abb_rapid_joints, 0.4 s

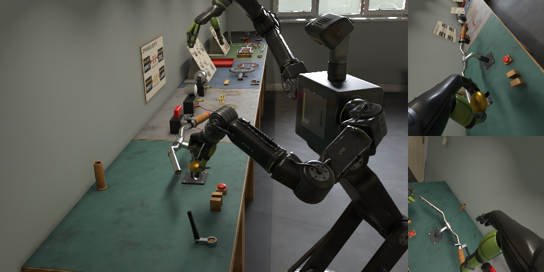R joints -12 133 57 87 116 -91 33, 405 -281 517, 0 0 -100, 100 0 0, 96, tips 15 -12 123, 21 106 124, 4 106 125, -13 107 122, -28 104 102. L joints 72 33 -54 94 86 -75 -51, 538 71 195, 41 -4 -91, 11 99 1, 46, tips 16 -15 124, 24 -76 125, 6 -76 125, -10 -41 57, -22 -41 51. Torso joints 429. Base. Camera 790 1208 765, -22 -90 -37, -97 25 -4
T_ROB_R: MoveAbsJ [-12.4,133.3,57.3,87.1,116.5,-90.6,32.8], vmax, fine, tool0;
T_ROB_R: g_MoveTo 96.0;
T_ROB_R: Set_thumb [15.0,-12.1,123.1];
T_ROB_R: Set_index [21.1,105.6,124.2];
T_ROB_R: Set_middle [4.0,106.3,125.3];
T_ROB_R: Set_ring [-12.5,106.7,121.6];
T_ROB_R: Set_little [-28.1,104.4,102.2];
T_ROB_L: MoveAbsJ [72.2,33.3,-53.6,94.2,85.7,-74.7,-51.2], vmax, fine, tool0;
T_ROB_L: g_MoveTo 45.8;
T_ROB_L: Set_thumb [15.5,-15.3,124.5];
T_ROB_L: Set_index [23.6,-76.2,125.4];
T_ROB_L: Set_middle [6.1,-75.9,125.2];
T_ROB_L: Set_ring [-9.6,-41.3,56.8];
T_ROB_L: Set_little [-21.7,-41.2,51.2];
Set_torso [429.0];
Set_base [0.0,0.0,0.0];

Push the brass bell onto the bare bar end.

T_ROB_L: MoveAbsJ [82.0,23.9,-58.2,77.7,80.2,-81.0,-53.5], vmax, fine, tool0;
T_ROB_L: g_MoveTo 31.2;
T_ROB_L: Set_thumb [19.2,-57.8,110.0];
T_ROB_L: Set_index [21.5,-55.2,120.3];
T_ROB_L: Set_middle [5.4,-52.5,116.3];
T_ROB_L: Set_ring [-10.6,-42.3,55.8];
T_ROB_L: Set_little [-21.4,-41.4,50.6];
Set_base [0.0,0.1,0.0];
